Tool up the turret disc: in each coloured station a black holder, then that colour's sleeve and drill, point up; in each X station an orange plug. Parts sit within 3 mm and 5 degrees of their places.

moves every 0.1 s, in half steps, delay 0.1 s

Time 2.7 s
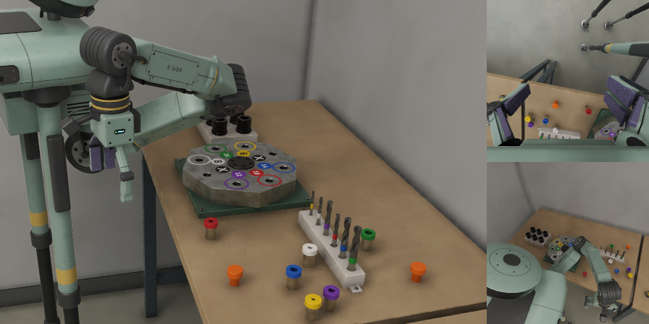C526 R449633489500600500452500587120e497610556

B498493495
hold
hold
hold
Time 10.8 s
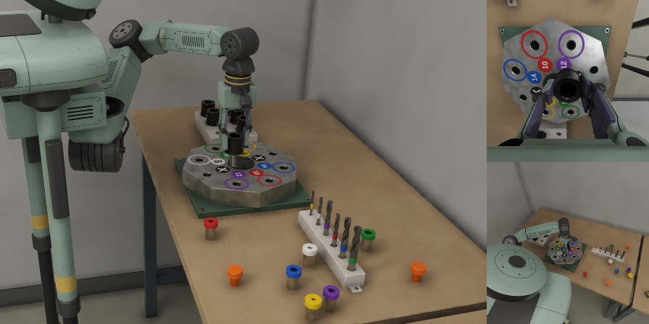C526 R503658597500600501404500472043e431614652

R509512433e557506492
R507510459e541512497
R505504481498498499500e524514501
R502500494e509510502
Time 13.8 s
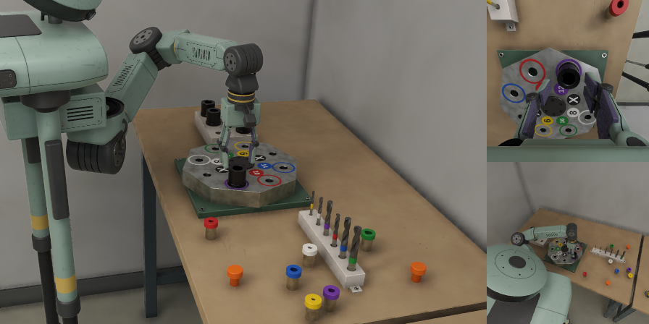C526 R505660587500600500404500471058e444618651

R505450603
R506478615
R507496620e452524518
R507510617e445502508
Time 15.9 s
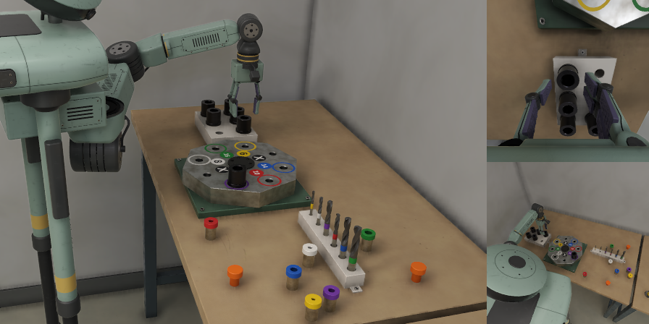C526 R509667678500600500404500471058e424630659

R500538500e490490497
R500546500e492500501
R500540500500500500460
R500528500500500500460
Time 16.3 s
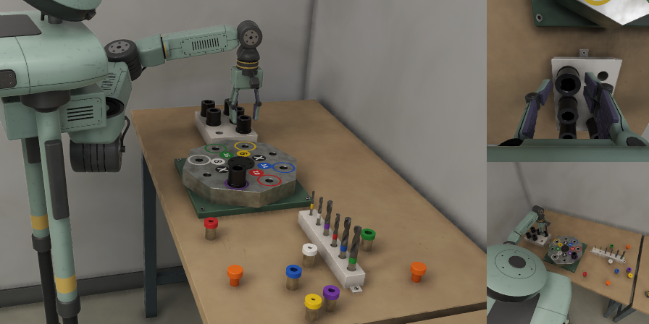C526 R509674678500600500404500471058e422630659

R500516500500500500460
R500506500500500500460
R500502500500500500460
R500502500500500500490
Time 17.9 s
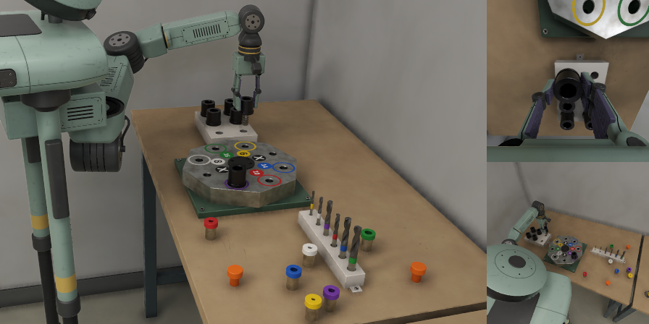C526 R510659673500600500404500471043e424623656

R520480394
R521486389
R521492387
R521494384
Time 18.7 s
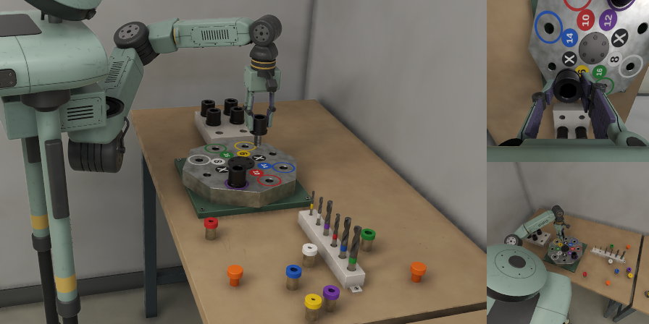C526 R519656627500600501404500471043e433615652

R521506387
R521508387
R518508397e568510485
R515508413e566520488
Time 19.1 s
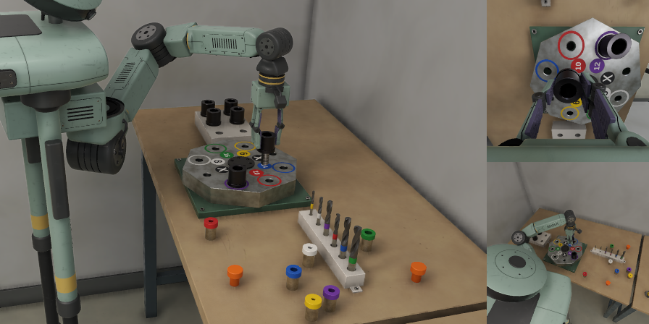C526 R523658603500600501404500471043e445614649

R512510436
R508508461
R504502482
R501498496
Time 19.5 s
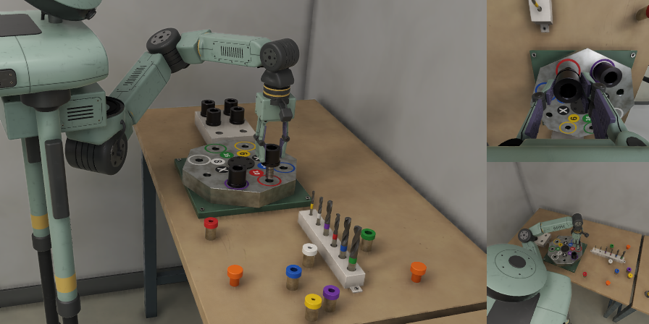C526 R525660591500600500404500471043e456617647

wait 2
R500500500
R500506500
R498510499
R498514499
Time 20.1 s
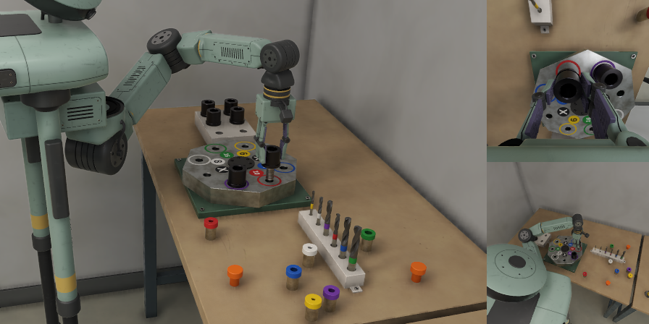C526 R526661591500600500404500471043e456617647

R500524500
R500534500
R500540500
R500538500
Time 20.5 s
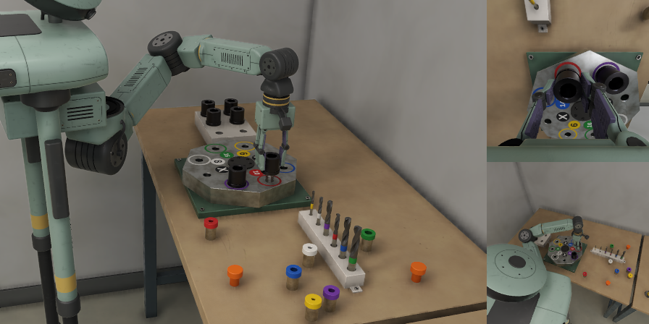C526 R526667591500600500404500471043e456619648

R500522500
hold
hold
R500502500500500500510
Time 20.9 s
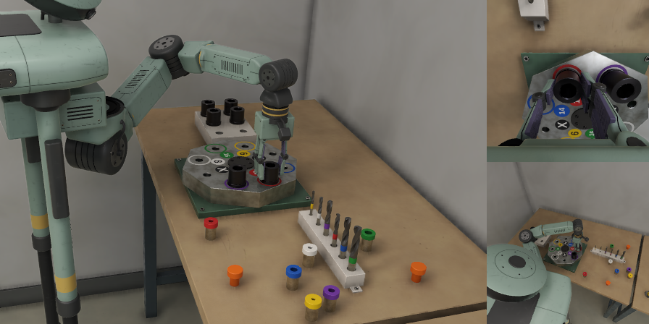C526 R526672591500600500404500471043e457622648

R500502500500500500509
hold
hold
R498484499500500500505
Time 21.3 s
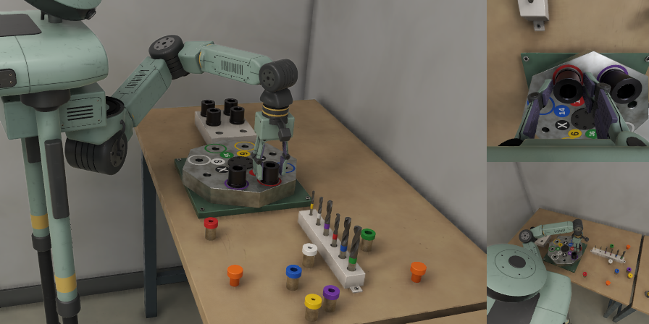C526 R526672591500600500404500471052e457622649

R500458500
R498442506
R493442515
R488454531
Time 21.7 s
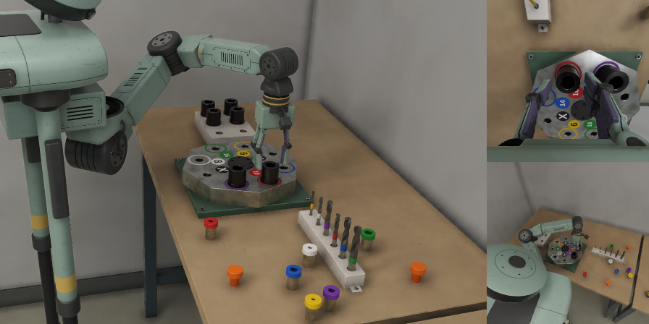C526 R525663592500600500404500471057e455618647

R480468551
R470480573
R464488594
R460496606
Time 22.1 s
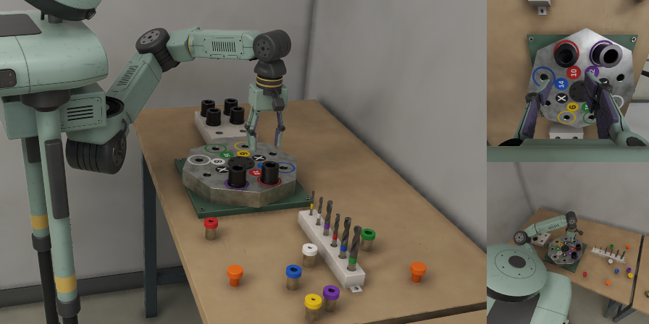C526 R520658603500600500404500471057e448618650

R457502609
R457504606
R457508609e426522516
R458510607e421498504
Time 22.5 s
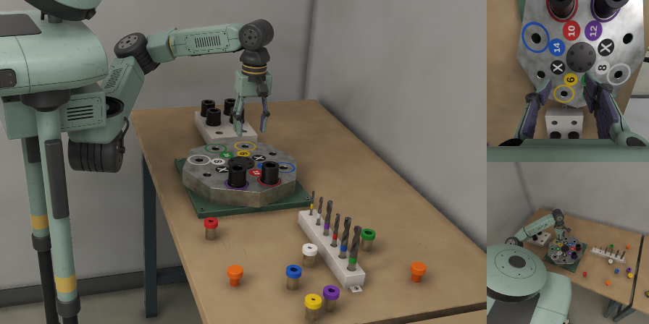C526 R510658629500600500404500471057e429625657

R458512607e426496500
R457512606e436510503
R456514608e440504498
R458516607e445492492
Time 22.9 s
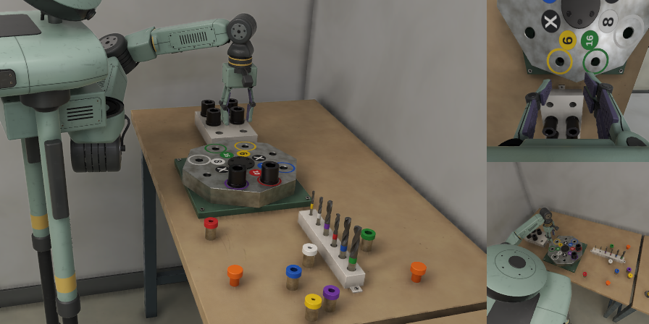C526 R502660648500600500404500471057e418625657

R458514605e457498494
R457516609
R457516609
R461514601
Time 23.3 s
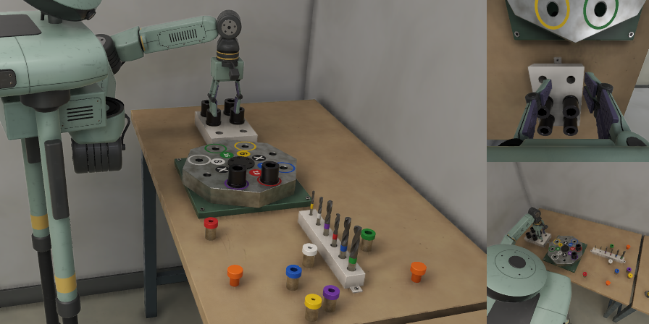C526 R492664673500600500404500471057e407627656

R465512590
R473512570
R483512548
R490508525
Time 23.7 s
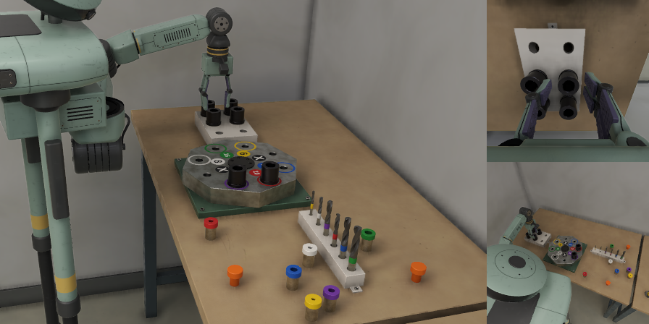C526 R487666688500600500404500471057e405629657

R497504510
hold
hold
hold
R500518500
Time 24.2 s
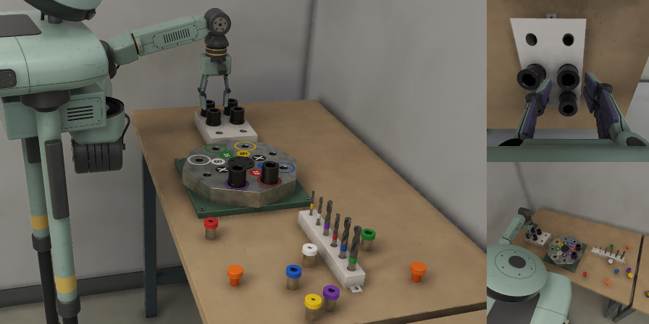C526 R486667690500600500404500471057e405630657

R500538500
R500546500
R501538498498500499460
R500528500500500500460
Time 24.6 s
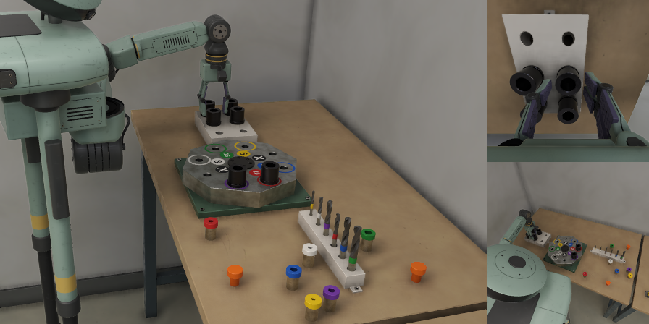C526 R486674690500600500404500471057e404634657

R500516500500500500460
R500506500500500500460
R501502498500500500460
R501502498500500500490
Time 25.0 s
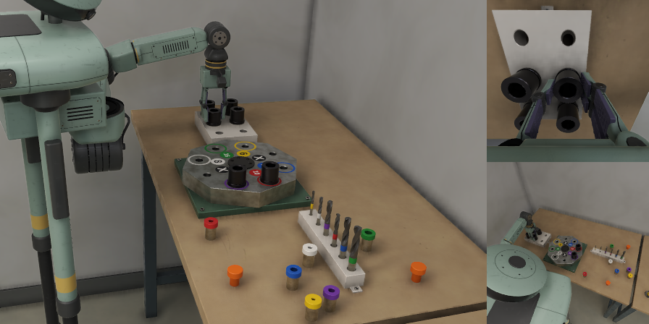C526 R486677690500600500404500471043e404635658

R500502500500500500490
R500502500500500500490
hold
hold
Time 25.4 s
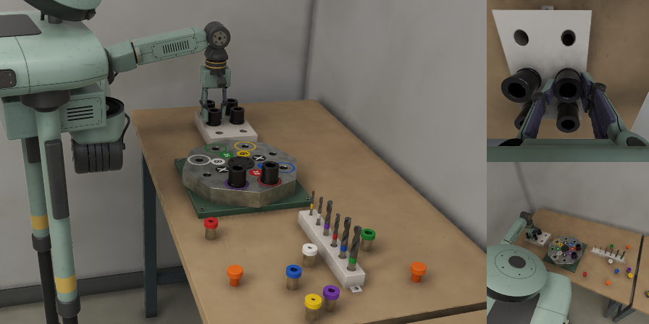C526 R486677690500600500404500471043e404635658

hold
R501474498
R501448498
R500430500
R501434496
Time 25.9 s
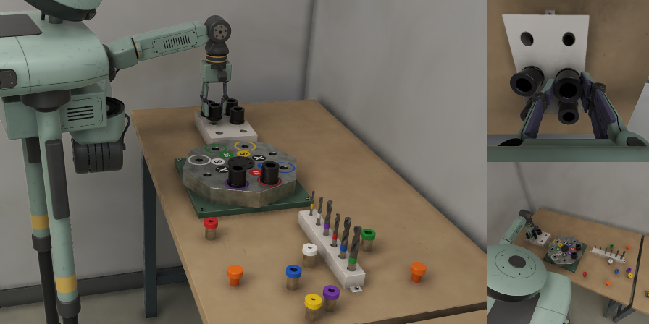C526 R486669690500600500404500471043e405631657

R518444474
R535456446
R548468420
R556476407
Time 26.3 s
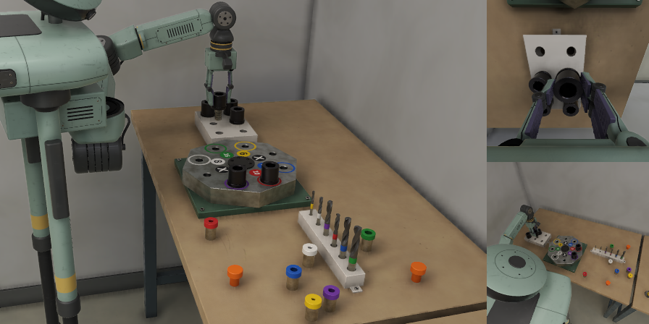C526 R492660680500600501404500471043e409625656

R562482399
R562486399498500499500
R562488399
R561490400
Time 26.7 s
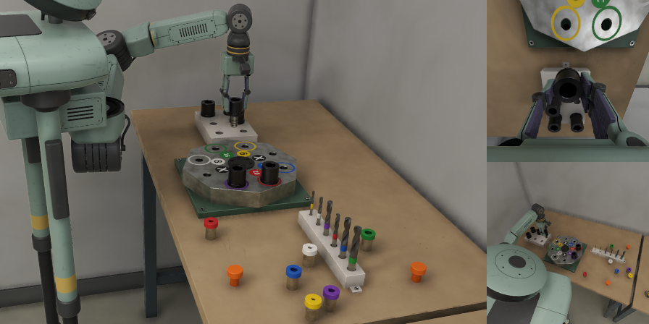C526 R505657659500600500404500471043e418622656

R561494400
R562496399
R562500399
R561500400
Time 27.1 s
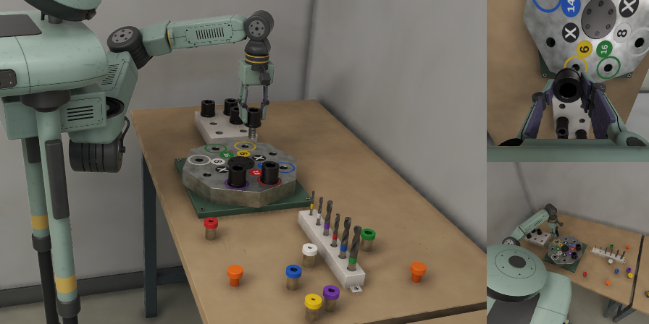C526 R518657639500600500404500471043e431618654

R562502399e574478477
R561502400
R558506408
R548506423
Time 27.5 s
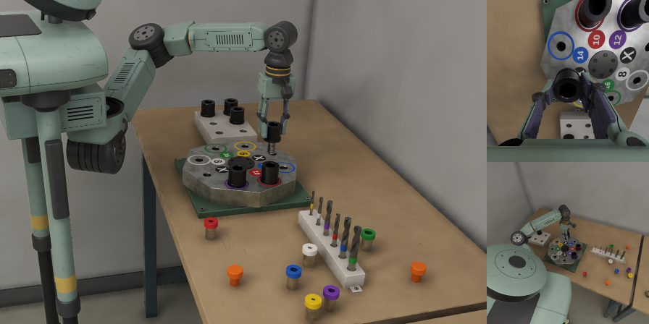C526 R530658619500600500404500471043e447615649

R533508445e550514488
R520508465e538528500
R508504486e519526505
R502500497e506510502
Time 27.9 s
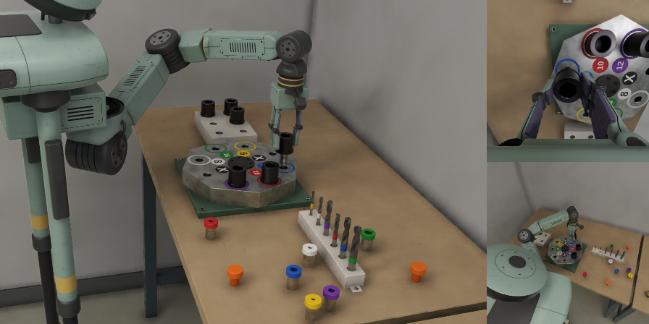C526 R535660610500600500404500471043e454617647

hold
hold
hold
R500500500
R498504499
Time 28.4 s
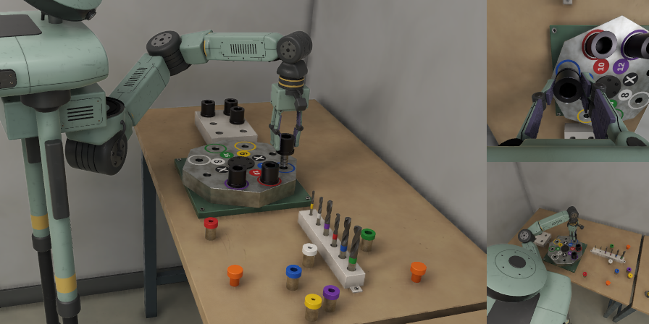C526 R535661610500600500404500471043e455619648

R498510499
R500514500
R500524500
R500534500
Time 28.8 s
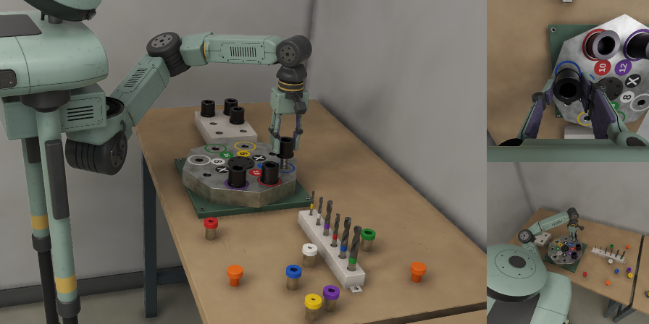C526 R535664610500600500404500471043e455620648

R500540500
R500538500
R498524499
hold
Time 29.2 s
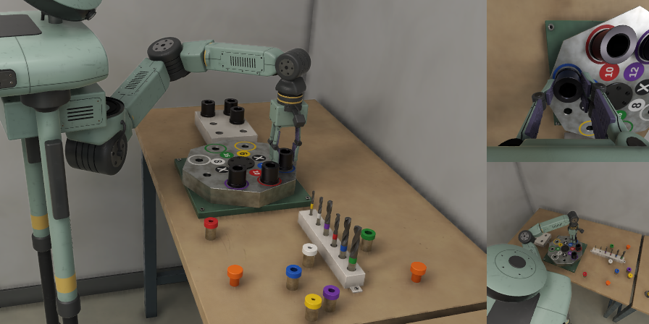C526 R535672610500600500404500471043e455623650

hold
R500502500500500500510
R500502500500500500509
hold
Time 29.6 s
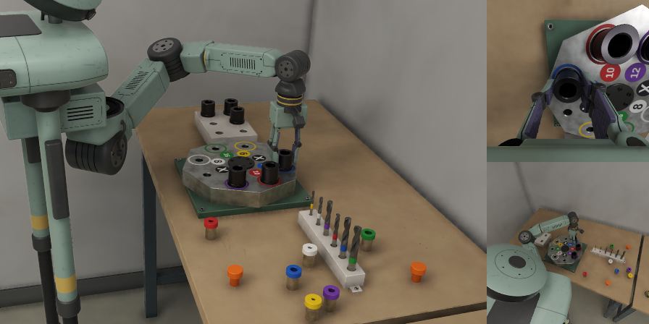C526 R535672610500600500404500471047e455624650

hold
R500488500500500500504
R500466500
R499452502
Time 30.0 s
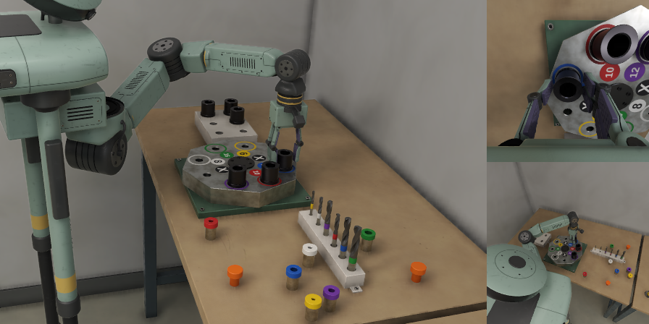C526 R535671610500600500404500471053e455624650

R498452506
R492462519
R487472538
R479482562
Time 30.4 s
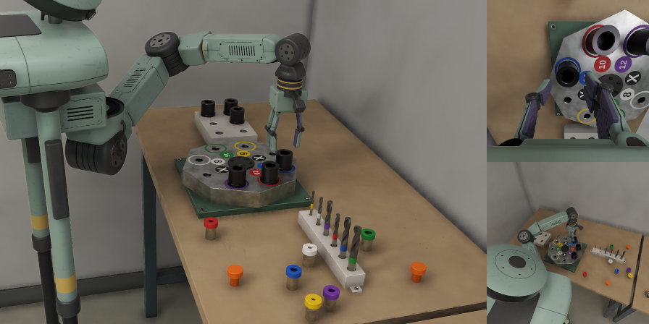C526 R534661614500600500404500471057e453620649

R469488585
R462496600
R461500607
R462504610
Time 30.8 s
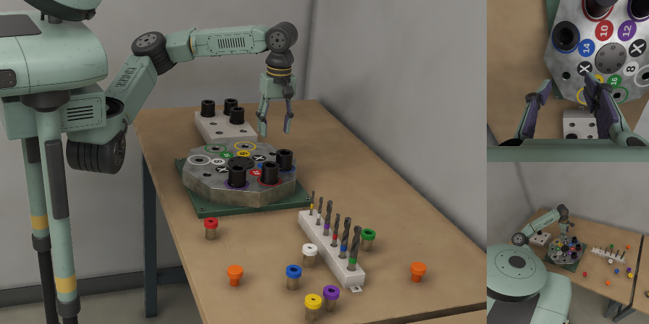C526 R528660631500600500404500471057e445621652

R461506607
R460510609
R460510609
R461512607
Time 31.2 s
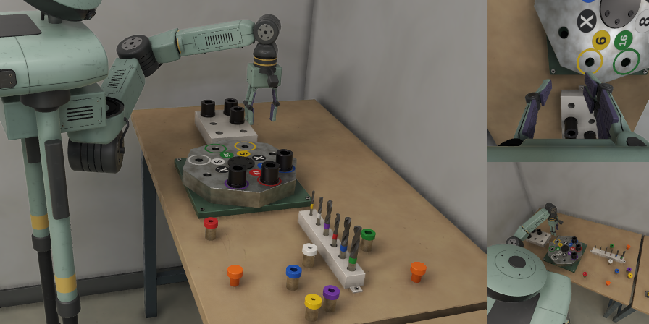C526 R519661653500600500404500471057e434625656

R461512607
R462514610
R461514607
R463514601
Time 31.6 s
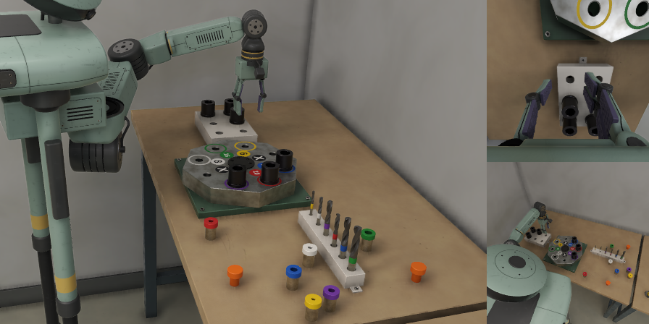C526 R511664676500600499404500471057e427628658

R467512594
R474510571
R483510548
R492508527
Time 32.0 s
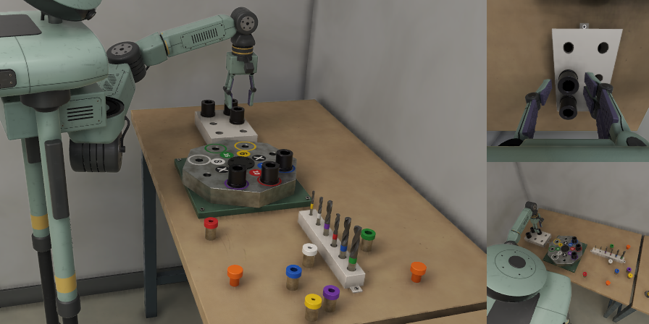C526 R504666694500600499404500471057e425631659

hold
hold
hold
hold
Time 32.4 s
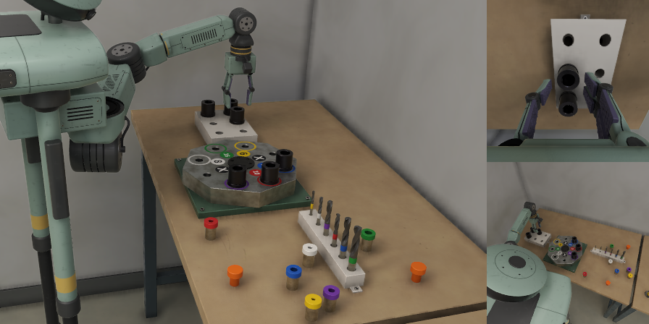C526 R504667695500600500404500471057e425631659

R500520500
R500538497
R498548499
R500540500500500500460
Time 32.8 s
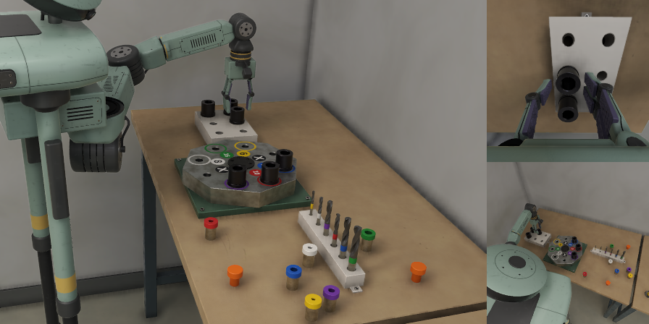C526 R504672695500600500404500471057e424633659

R500526500500500500460
R500516500500500500460
R500506500500500500460
R500502500500500500460
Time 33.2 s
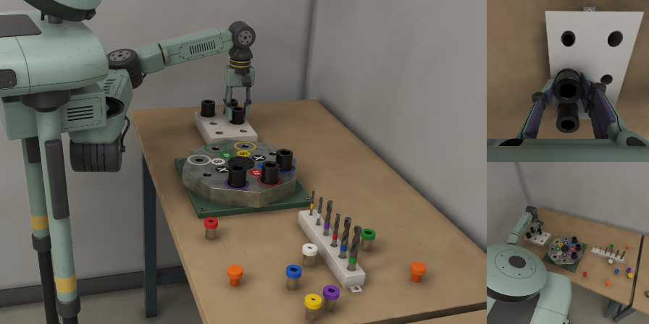C526 R504677695500600500404500471043e423636660

R500502500500500500490
R500502500500500500490
R500502500500500500490
hold
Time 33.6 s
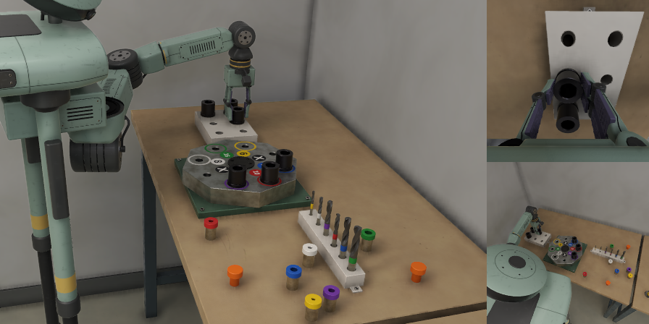C526 R504677695500600500404500471043e423636660

hold
R500474500
R500448500
R501430498
R499434494
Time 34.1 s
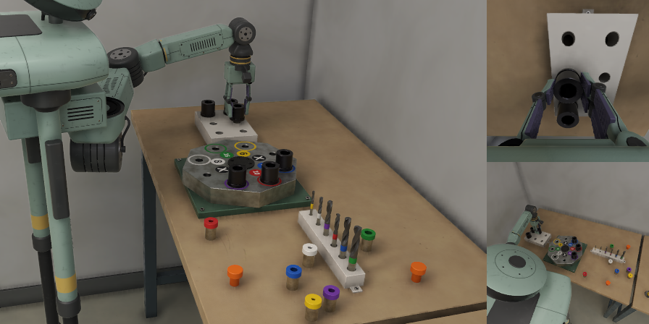C526 R504672695500600500404500471043e424634659

R495446481
R489456463
R478466437
R473472418
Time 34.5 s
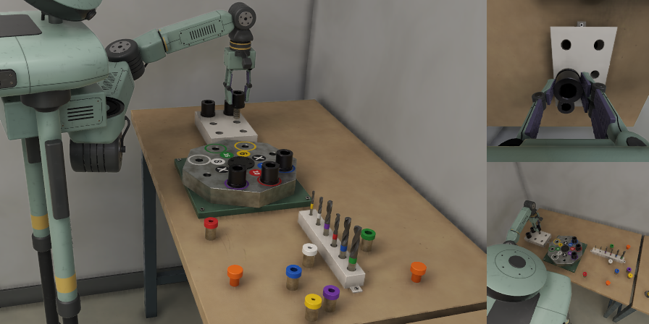C526 R503662692500600500404500471043e423628658

R470482405
R468486396
R466488391
R466490394
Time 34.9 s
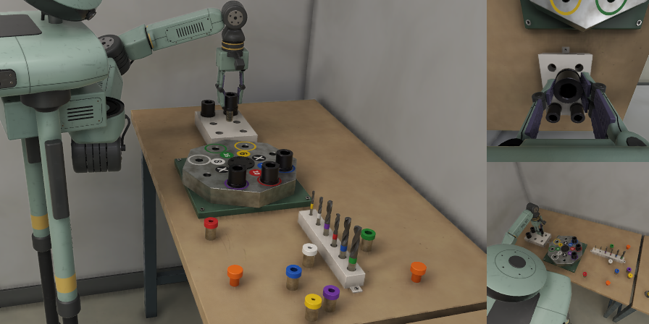C526 R496658670500600501404501471043e410625656

R468494393
R468498393
R466498391
R468500396
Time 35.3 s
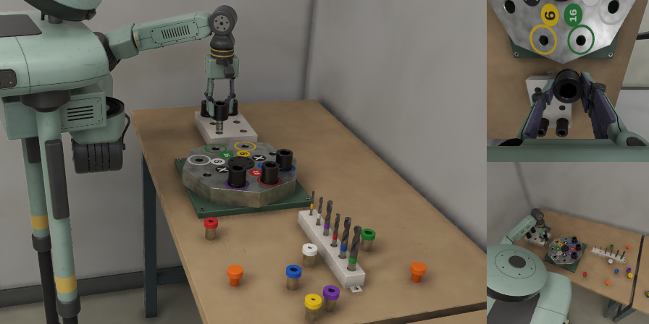C526 R490657648500600501404501471043e403624654

R468502393
R468504396e483482489
R470506405e487482490
R475508416e492484491
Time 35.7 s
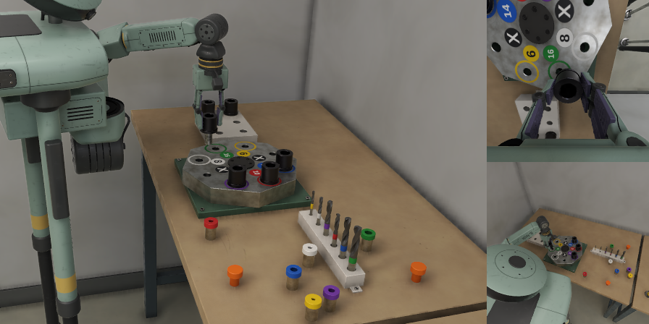C526 R483658627500600501404500471043e399620652

R482508439
R489508463
R495504483
hold
